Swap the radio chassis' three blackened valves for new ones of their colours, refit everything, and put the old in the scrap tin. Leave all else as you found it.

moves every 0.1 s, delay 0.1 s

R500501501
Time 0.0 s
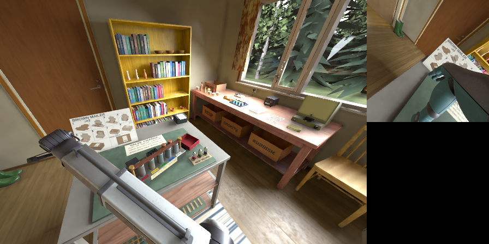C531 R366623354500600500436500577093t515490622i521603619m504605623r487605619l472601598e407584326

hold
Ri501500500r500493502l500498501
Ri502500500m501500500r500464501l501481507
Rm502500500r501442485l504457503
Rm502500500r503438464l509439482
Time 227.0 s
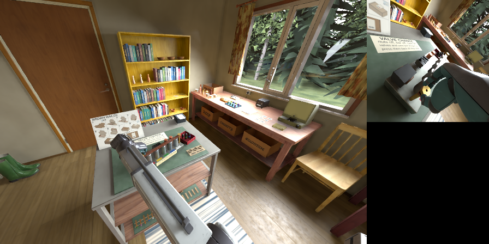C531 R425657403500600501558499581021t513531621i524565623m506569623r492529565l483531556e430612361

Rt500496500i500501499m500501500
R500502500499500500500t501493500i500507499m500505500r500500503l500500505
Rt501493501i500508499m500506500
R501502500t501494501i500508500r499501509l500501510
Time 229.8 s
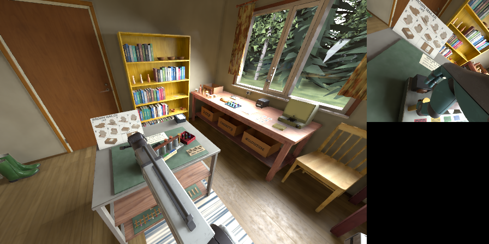C531 R420657409500600500466500594045t517514623i524573623m507573623r492531579l482532570e448612364

R504502514500486501500t500509499
R509502510500486501500t496508499
R513502504500487500500t494504500
R513502498500487500500t493500500
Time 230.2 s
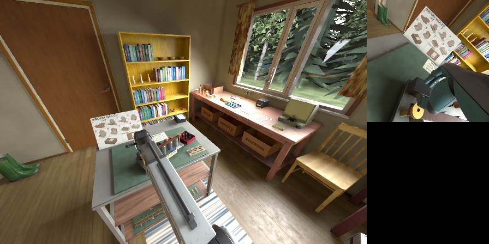C531 R421657413500600500448500585032t521527621i524573623m507573623r492531579l482532570e452612371

R511502492500486500500t493496501
R507502487500486500500t495492501
R501502484499486500500t498490502
R495502484499486500500t501489502
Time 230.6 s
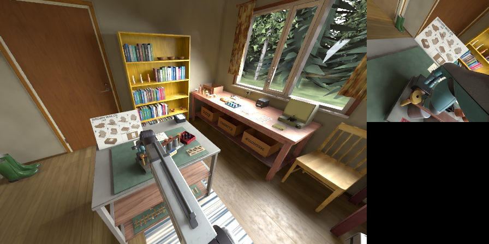C531 R425657409500600501431499573029t510529620i524573623m507573623r492531579l482532570e459612370

R489503485499487500500t506490502
R485503490499487500500t509495501
R483503497499487500500t509500501
R484503504500487501500t508505500
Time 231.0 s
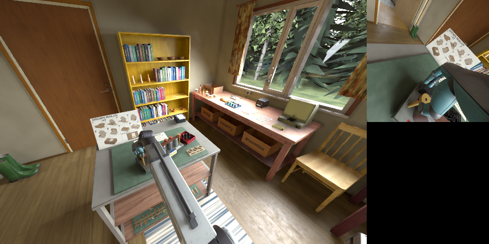C531 R420657404500600500418500557045t512513623i524573623m507573623r492531579l482532570e458612370

R487503509500486501500t504508499
R493503512499486500500t501510499
R500502514499486500500t496510499
R506502512500486500500t494507499
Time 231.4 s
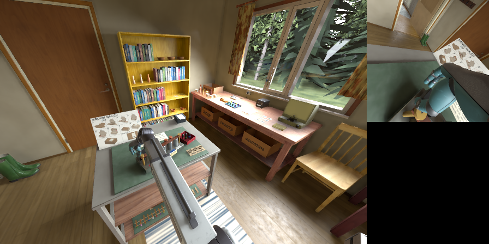C531 R416657407500600500408500539038t524521622i524573623m507573623r492531579l482532570e455612377

R511503508500486500500t492502500
R514503502499486500500t492498501
R515502496499487500500t493494501
R515502494500487500500t496491502
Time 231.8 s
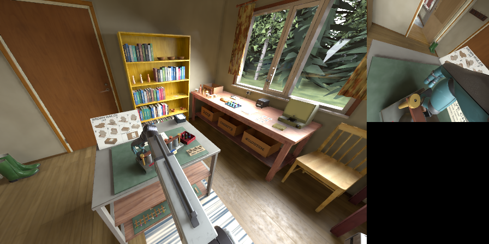C531 R420657409500600500402500519028t514531620i524573623m507573623r492531579l482532570e459612385

R515502497500486500500t499489502
R512502496499486500500t502490502
R508502491499487500500t503497501
R505501490499490499500t503500500
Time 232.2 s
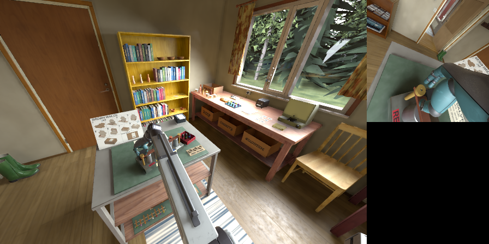C531 R425657406499600501400499499039t512520622i524573623m507573623r492531579l482532570e463613388

R502501495t502502500
R500501500500499500500t501506500i500494500m500497500
R500502501t501506500i500492500m500495500
Rt501506500i500492500m500495500
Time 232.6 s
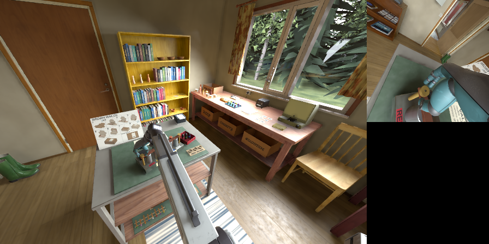C531 R426657404500600500400500492033t515523622i524571623m507572623r492531579l482532570e464612387

Rt500506499i500492499m500495500
Rt500505500i500493499m500495500
Rt500505500i500498500m500495500
Rt500499500m500495500
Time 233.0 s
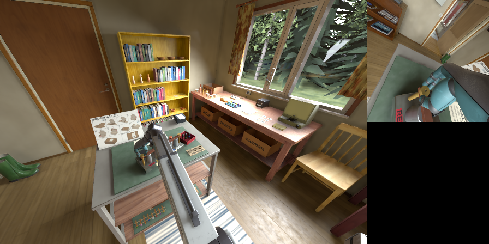C531 R426657404500600500400500492021t515529622i524564623m507565623r492531579l482532570e464613387

Rm500495500
Rt500507498i499495499m500498499
Rt501517495i499490498m499494497r500499496l500500498
Rt503525491i498486497m499490495l501499496
Rt503525490i498485496m499488494r500499496
Rr500499496l502499496
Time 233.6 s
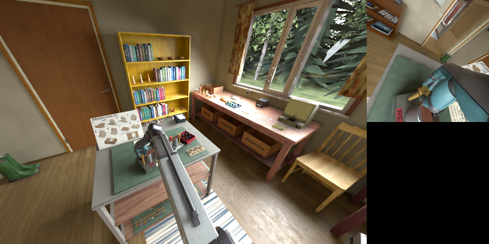C531 R426657404500600500400500492018t515530622i524563623m506563623r492531576l482532568e464613387

R501501501500512500500m500489495r500499496l501500496
R501501500500534500500r500499496l501500496
R501501500500549500500r500499496l501499496
R500501500500554500500t504524490r500499496l501500496
